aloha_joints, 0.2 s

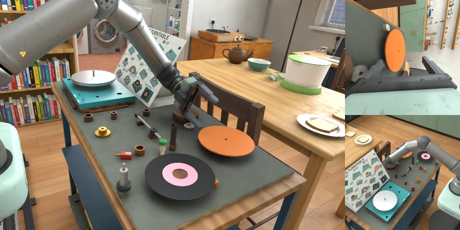R joints -11 54 5 83 -76 78 -134, 667 -53 898, 20 -91 -36, 7 -36 93, 109. Torso joints 469. Base. Camera 155 -609 1249, 51 74 -44, 85 -53 8
[-0.201, 0.934, 0.079, 1.456, -1.333, 1.369, -2.335, 0.99, 0.469, 0.000, 0.000, 0.000]

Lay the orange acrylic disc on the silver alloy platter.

[-0.178, 0.945, 0.065, 1.459, -1.350, 1.339, -2.329, 0.99, 0.469, 0.000, 0.000, 0.000]
